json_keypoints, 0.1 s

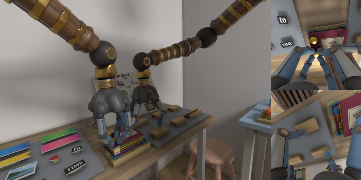R 409 255 856, 3 -3 -100, 76 64 0, 105, tips 0 -63 179, 153 0 151, 0 62 179, -146 0 158. L 278 434 882, -1 0 -100, 81 -59 0, 17, tips 0 19 178, 19 0 178, 0 -18 178, -18 0 178. Base. Camera -126 466 1125, 94 -29 -19, -31 -95 -8
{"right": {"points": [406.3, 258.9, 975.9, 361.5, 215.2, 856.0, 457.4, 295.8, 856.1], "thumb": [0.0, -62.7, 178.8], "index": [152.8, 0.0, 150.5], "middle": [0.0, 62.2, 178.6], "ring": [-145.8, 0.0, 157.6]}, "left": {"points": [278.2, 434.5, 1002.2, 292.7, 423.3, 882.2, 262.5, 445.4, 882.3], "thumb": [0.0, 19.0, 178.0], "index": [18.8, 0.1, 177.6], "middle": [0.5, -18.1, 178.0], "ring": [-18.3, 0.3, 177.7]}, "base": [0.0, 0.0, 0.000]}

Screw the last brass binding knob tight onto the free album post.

{"right": {"points": [405.5, 259.9, 975.0, 361.4, 214.8, 855.1, 457.5, 295.8, 855.2], "thumb": [0.0, -62.9, 178.8], "index": [154.8, 0.0, 146.5], "ring": [-145.4, 0.0, 158.2]}, "left": {"points": [278.1, 434.9, 1002.4, 286.3, 426.2, 882.5, 270.2, 442.5, 882.4], "thumb": [0.0, 10.0, 173.0], "index": [7.0, 0.6, 171.5], "middle": [1.8, -5.3, 171.1], "ring": [-5.5, 0.3, 170.9]}, "base": [-0.1, 0.1, 0.000]}
